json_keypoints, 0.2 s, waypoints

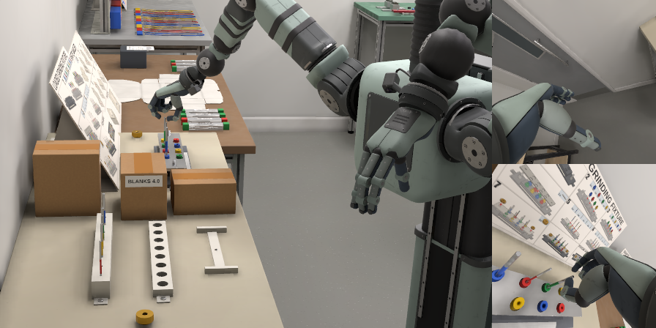R 279 -691 121, 9 -10 -99, 65 -74 14, 7, tips 14 25 90, 15 53 92, 6 36 62, -8 34 55. L 470 380 330, 0 0 -100, -97 -23 0, 81, tips 13 10 103, 18 -89 104, 3 -89 105, -11 -90 102. Base. Camera 1155 1148 718, -49 -80 -33, -86 51 4
{"right": {"points": [268.5, -678.0, 239.6, 270.1, -680.6, 118.9, 287.6, -700.5, 122.5], "thumb": [14.4, 25.4, 90.5], "index": [14.8, 53.1, 92.1], "middle": [5.6, 36.3, 62.0], "ring": [-8.2, 33.8, 55.1]}, "left": {"points": [470.5, 380.0, 450.4, 421.0, 368.3, 330.7, 519.0, 391.3, 330.2], "thumb": [12.6, 10.3, 103.3], "index": [17.7, -89.0, 104.3], "middle": [3.4, -89.5, 105.3], "ring": [-10.6, -90.1, 102.1]}, "base": [0.0, 0.0, 0.000]}

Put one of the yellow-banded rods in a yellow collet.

{"right": {"points": [287.4, -652.8, 255.7, 288.8, -655.1, 135.0, 307.3, -674.5, 138.6], "thumb": [14.5, 24.7, 90.5], "index": [15.4, 53.8, 92.1], "middle": [5.5, 36.3, 61.6], "ring": [-8.2, 33.8, 55.2]}, "left": {"points": [470.5, 380.5, 450.3, 421.0, 368.6, 330.6, 518.9, 391.6, 330.1]}}
